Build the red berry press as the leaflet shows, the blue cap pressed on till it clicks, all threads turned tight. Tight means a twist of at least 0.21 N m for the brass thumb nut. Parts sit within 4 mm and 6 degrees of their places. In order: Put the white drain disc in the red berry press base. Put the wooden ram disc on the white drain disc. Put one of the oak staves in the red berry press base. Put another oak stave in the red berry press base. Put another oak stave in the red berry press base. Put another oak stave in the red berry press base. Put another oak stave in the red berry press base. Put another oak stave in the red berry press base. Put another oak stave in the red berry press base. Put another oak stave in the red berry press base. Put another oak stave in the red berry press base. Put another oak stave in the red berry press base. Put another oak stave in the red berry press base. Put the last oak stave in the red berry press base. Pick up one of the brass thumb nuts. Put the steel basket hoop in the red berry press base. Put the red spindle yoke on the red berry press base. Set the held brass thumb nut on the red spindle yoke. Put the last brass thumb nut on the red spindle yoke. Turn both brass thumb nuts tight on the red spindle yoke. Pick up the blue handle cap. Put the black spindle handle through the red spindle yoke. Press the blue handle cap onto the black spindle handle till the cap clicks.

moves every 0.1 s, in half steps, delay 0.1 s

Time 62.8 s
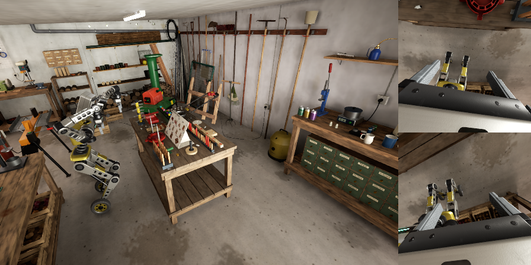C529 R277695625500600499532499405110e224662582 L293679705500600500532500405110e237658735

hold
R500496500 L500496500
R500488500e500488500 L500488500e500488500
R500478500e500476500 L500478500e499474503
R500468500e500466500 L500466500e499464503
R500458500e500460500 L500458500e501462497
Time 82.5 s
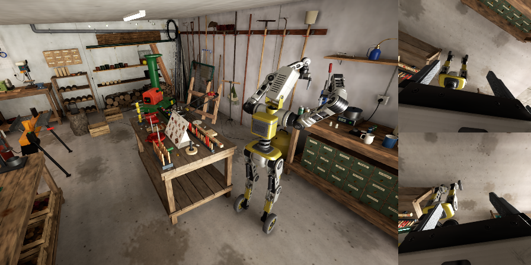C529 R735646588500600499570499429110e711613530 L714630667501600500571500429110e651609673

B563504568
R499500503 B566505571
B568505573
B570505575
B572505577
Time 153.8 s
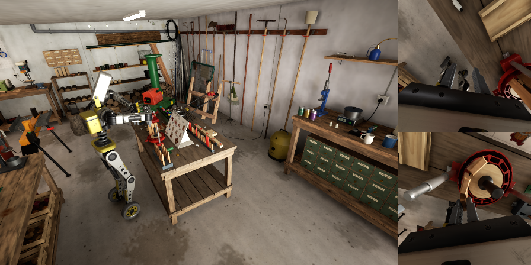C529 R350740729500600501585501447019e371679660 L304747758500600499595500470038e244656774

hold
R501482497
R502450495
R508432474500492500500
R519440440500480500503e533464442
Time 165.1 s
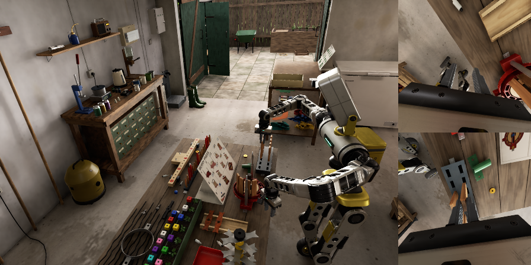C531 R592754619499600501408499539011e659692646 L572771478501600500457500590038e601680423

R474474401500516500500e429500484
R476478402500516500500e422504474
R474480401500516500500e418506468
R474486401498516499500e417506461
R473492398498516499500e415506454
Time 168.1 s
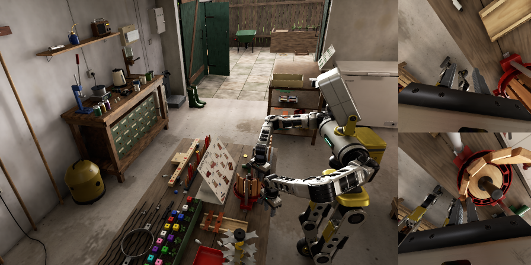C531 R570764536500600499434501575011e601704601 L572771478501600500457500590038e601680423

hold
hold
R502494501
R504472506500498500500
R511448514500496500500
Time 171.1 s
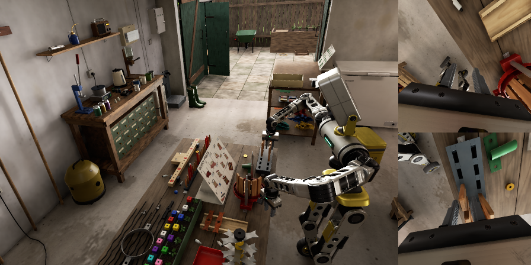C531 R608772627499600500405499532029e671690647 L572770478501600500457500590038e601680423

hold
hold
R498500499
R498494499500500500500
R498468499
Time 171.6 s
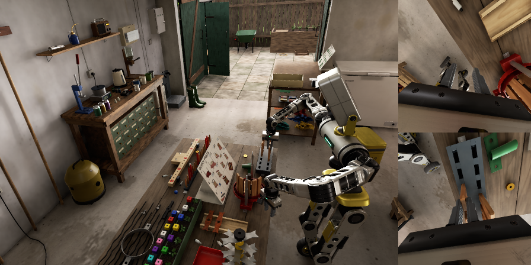C531 R608772627500600500405500532011e672690647 L572771478501600500457500590038e601680423

R496436498
R486412492
R474408480
R452428459
R432454441
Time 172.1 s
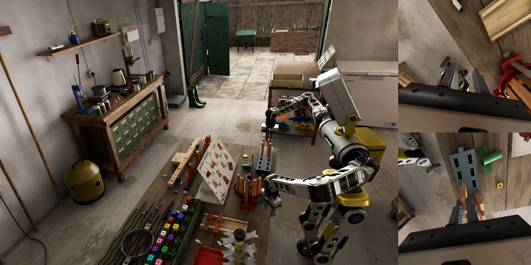C531 R602752622499600500405500532011e669689647 L572770478501600500457500590038e601680423

R420472434e396518493
R417482430e391510484
R417486430
R417486430
R415484430
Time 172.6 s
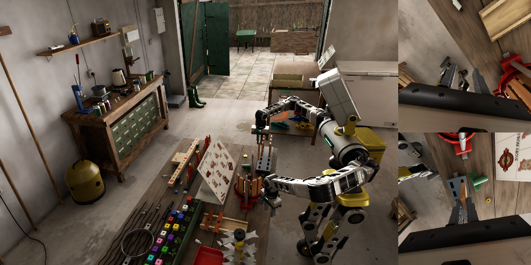C531 R580746604500600500405500532011e641692642 L572771478501600500457500590038e601680423

R417484430
R417486430
R417486430
R419490427
R425498423
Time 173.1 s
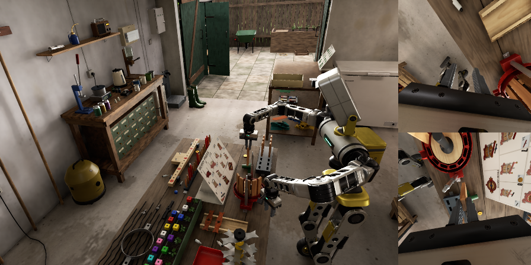C531 R558743585500600500405500532011e617693626 L572771478501600500457500590038e601680423

R434510418e430494421
R440520412
R449530407
R458538411
R471542432
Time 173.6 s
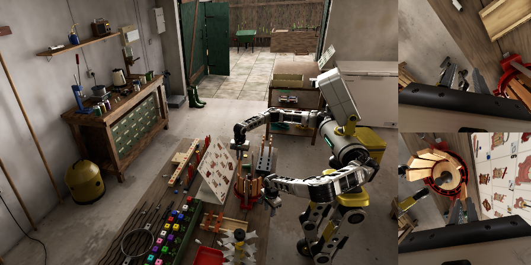C531 R543749562500600500405500532011e601695603 L572771478501600500457500590038e601680423

R482540457
R491526481
hold
hold
hold
R502512501
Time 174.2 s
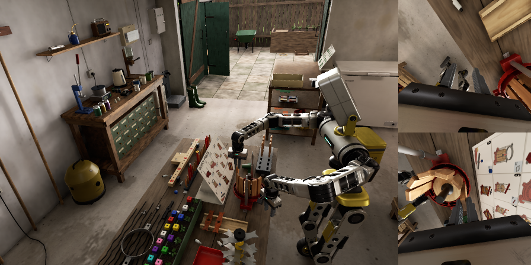C531 R540754556500600500405500532011e599697597 L572771478501600500457500590038e601680423

R502524501
R500532500
R500532500
R500532500
R500530500
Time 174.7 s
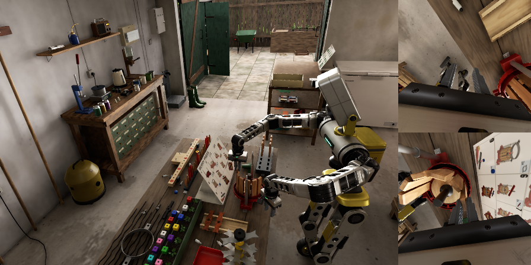C531 R541761556500600500405500532011e599701597 L572771478501600500457500590038e601680423

R500518500
hold
hold
hold
R500500500500500500515
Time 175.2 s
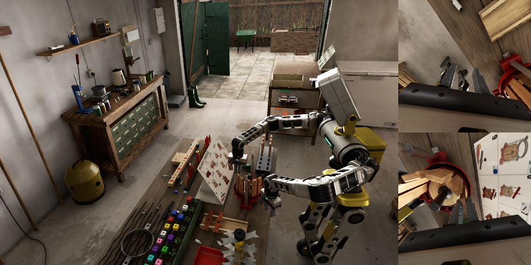C531 R541764556500600500405500532011e599702597 L572771478501600500457500590038e601680423

hold
hold
hold
R501484503
R502456510
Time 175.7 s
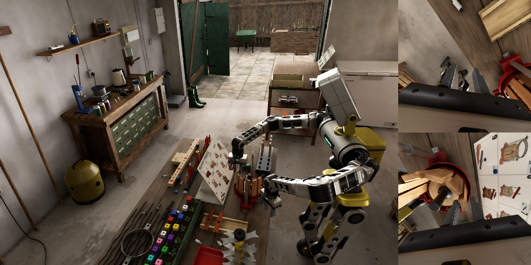C531 R541763556500600500405500532026e599702597 L572771478501600500457500590038e601680423

R509444535500500500503e507468534
R518452567
R527464591
R533468598
R540476597
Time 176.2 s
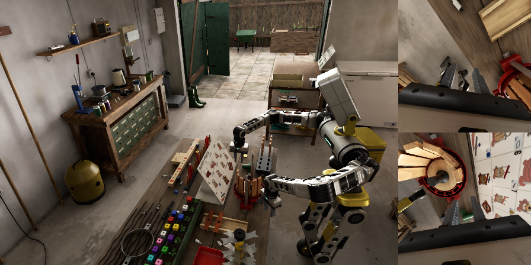C531 R546751574500600500405500532029e606696613 L572771478501600500457500590038e601680423

R546486595
R554496590e562490571
R562506587
R566510582
R567514580
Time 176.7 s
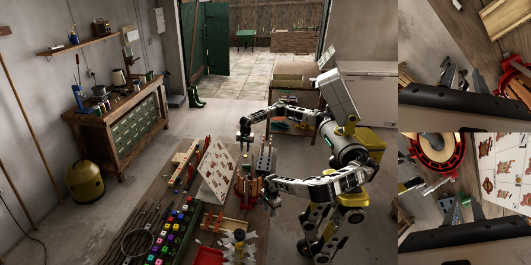C531 R559750596499600500405500532029e620695629 L572771478501600500457500590038e601680423

R567516580
R567516580
R567514580
R569514581
R569514581
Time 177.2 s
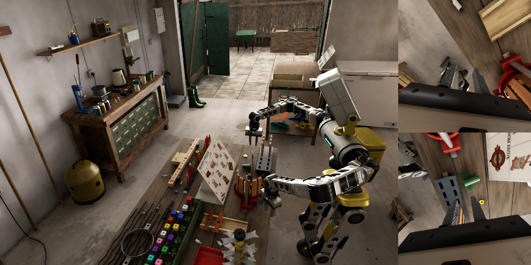C531 R578754617499600500405499532029e642694642 L572771478501600500457500590038e601680423

R569516581
R566518578
R563520574
R553532563
R537550545
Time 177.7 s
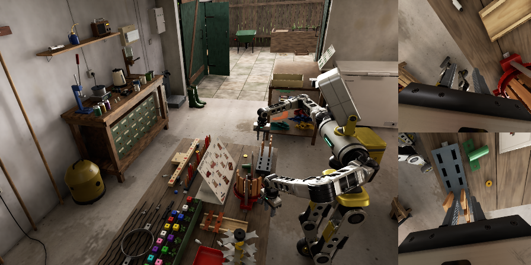C531 R597760639500600500405500532029e667691647 L572770478501600500457500590038e601680423

R522560525
R509560510
R501544503
R500520500
hold
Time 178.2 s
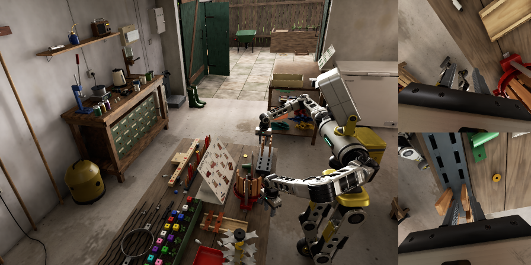C531 R599772643500600500405500532029e666692647 L572771478501600500457500590038e601680423

hold
hold
R500500500500502500471
hold
hold
hold
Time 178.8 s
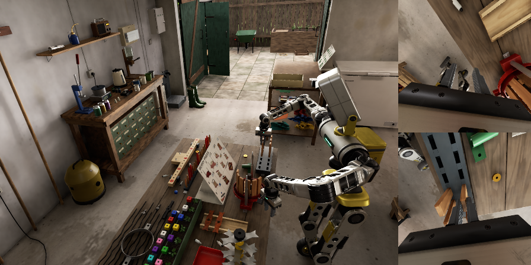C531 R600772643500600500406500533011e667692647 L572771478501600500457500590038e601680423

R500494500
R500468500
R498440495
R492430473
R488436449
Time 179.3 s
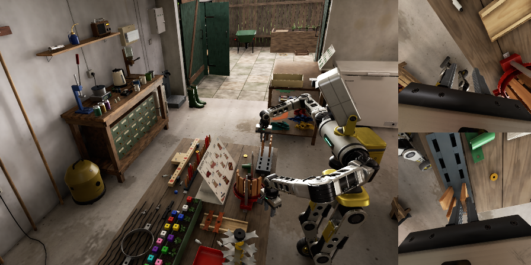C531 R599762640500600500406500533011e669690647 L572770478501600500457500590038e601680423

R479460423
R476482406
R476494397
R476494395e440510493
R476494397e432508490
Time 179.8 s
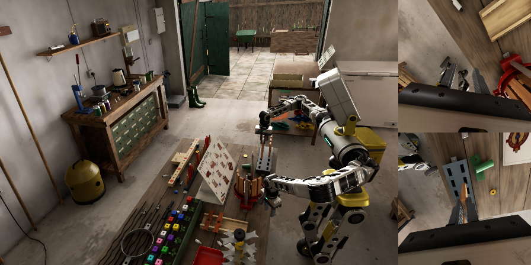C531 R594756619500600500406500533011e661692647 L572771478501600500457500590038e601680423

R476494397e425510482
R476494397e424510479
R476494397e417512470
R476492397e419514466
R476492397e415512456
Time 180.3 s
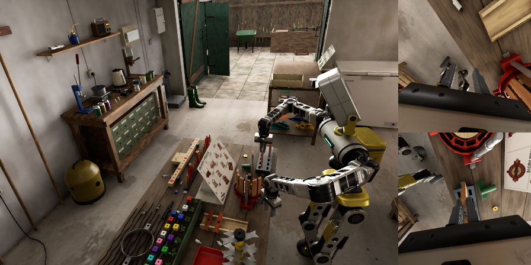C531 R586754588500600500406500533011e636696639 L572771478501600500457500590038e601680423

R476494397e415508449
R476494397
R476492397
R475492399
R475494399
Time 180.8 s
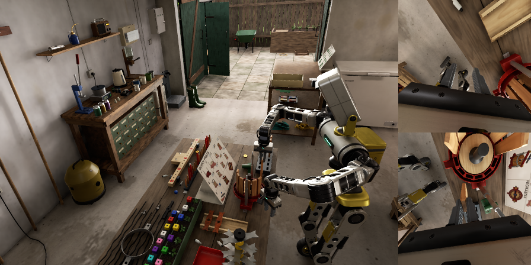C531 R580752564500600500406500533011e619697627 L572771478501600500457500590038e601680423

R476496402500498500500
R481506424
R489516451
R496516479
hold
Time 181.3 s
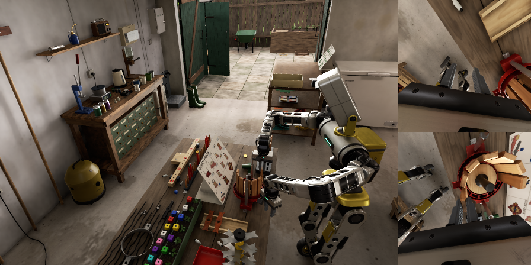C531 R575754544500600500405500532011e605700609 L572771478501600500457500590038e601680423

hold
hold
R499510502498500499500
R501522503
R501530503498502499500
R500532500e502506501
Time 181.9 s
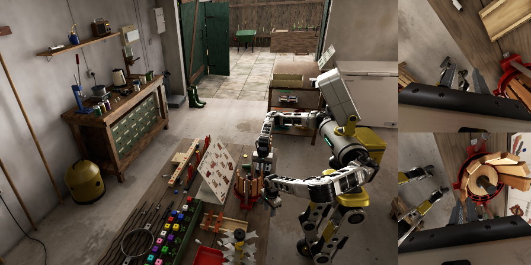C531 R575757544500600499405501532011e605702610 L572771478501600500457500590038e601680423

R500534500e502506501
R500530500e503512499
R500518500
R500506500
hold
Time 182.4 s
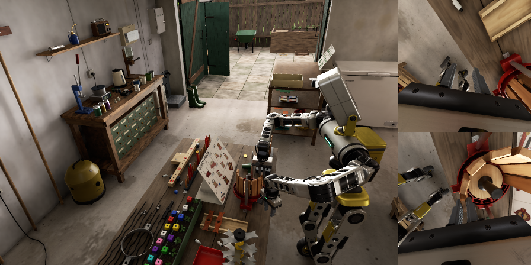C531 R575764544501600499406501533011e606704609 L572770478501600500457500590038e601680423

hold
R500500500500500500515
hold
hold
hold
R501484503
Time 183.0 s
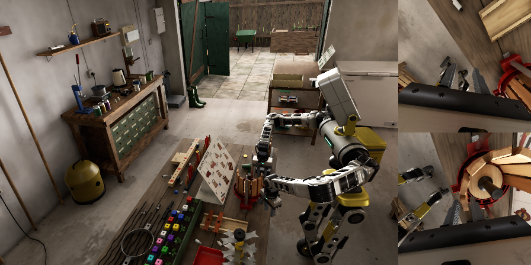C531 R575764544500600499406501533026e606704609 L572771478501600500457500590038e601680423

R505458509
R512444532
R524450563500500500503
R534462587
R537468593
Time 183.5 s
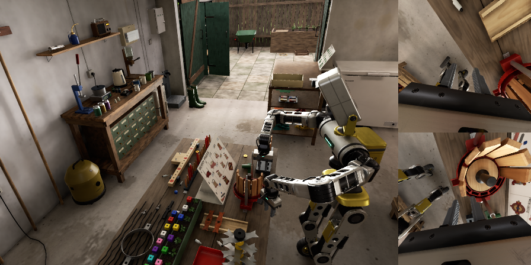C531 R578755551500600499406501533029e609700616 L572771478501600500457500590038e601680423

R537476593502498501500
R537486595
R538498598
R538508598
R538514598
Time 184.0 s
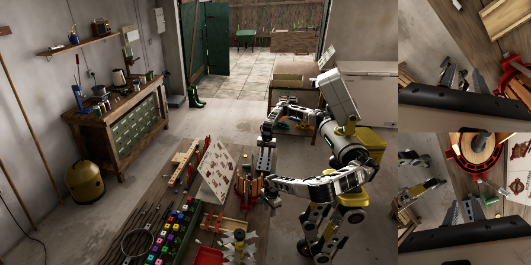C531 R588749576499600499405499532029e630696636 L572771478501600500457500590038e601680423

R538516598
R538516598
R537516595
R537514595
R538514596
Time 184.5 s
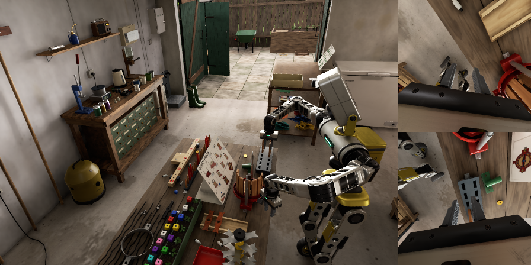C531 R598753602499600499405500532029e656693646 L572771478501600500457500590038e601680423

R538516598
R538516598
R537516595e563486497
R534518592e553494495
R526530570
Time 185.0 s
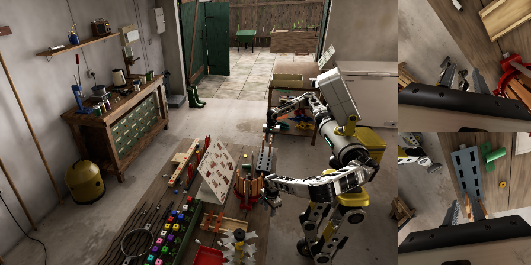C531 R609757628500600499405500532029e677687647 L572771478501600500457500590038e601680423

R514548537
R506560511
R499558502
R500542500
R500520500
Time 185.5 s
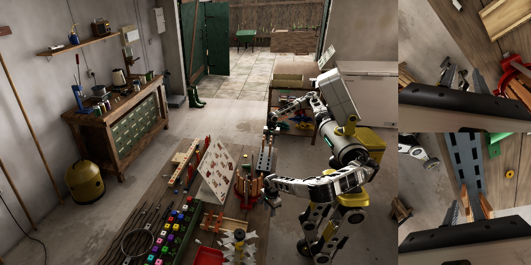C531 R612770638500600499405500532029e679687646 L572771478501600500457500590038e601680423

hold
hold
R501500498500500500471
hold
R500500500
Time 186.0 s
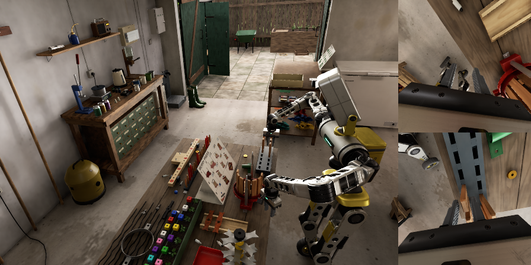C531 R613772638500600500405500532011e678688646 L572771478501600500457500590038e601680423

hold
R500494500
R500466500
R496436498
R488416488500502500500
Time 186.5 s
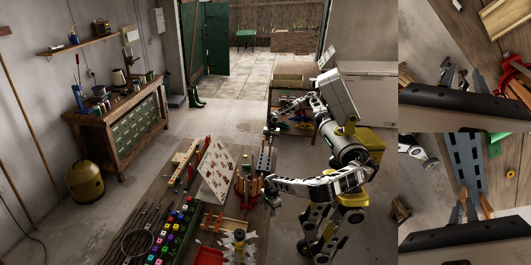C531 R612767638500600500405500532011e679687646 L572771478501600500457500590038e601680423

R473412477501506498500
R451436457501510498500
R431466439500514500500
R420488429500516500500
R418496429500516500500
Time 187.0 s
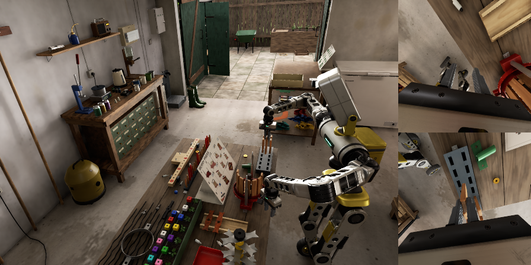C531 R600751627500600500408500540011e672689647 L572771478501600500457500590038e601680423

R419500427499516502500
R419500427499516502500e399510481
R418500429500516500500e400506473
R418498429500516500500e401514463
R421500428500516500500e404516455
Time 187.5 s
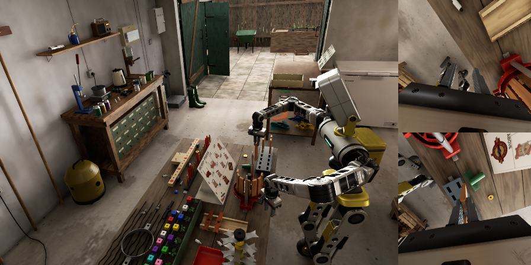C531 R576751606500600500416500555011e639694641 L572770478501600500457500590038e601680423

R421502428499516502500e410506451
R421500426501516503500e413506444
R426496421500516500500
R435498414500516500500
R442500409499516502500
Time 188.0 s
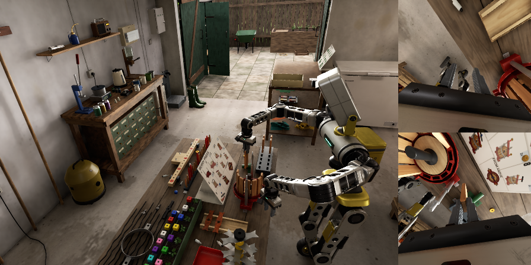C531 R556751585501600500425500567011e616697624 L572770478501600500457500590038e601680423

R449500403499516502500
R456502406499514502500
R469510427500510500500
R482518452500508500500
R492516479
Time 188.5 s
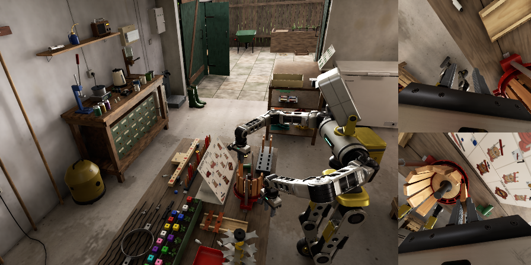C531 R546753565501600500433500574011e604698609 L572771478501600500457500590038e601680423

hold
R500502500
hold
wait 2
R501510498499500502500
R501522498e503504503
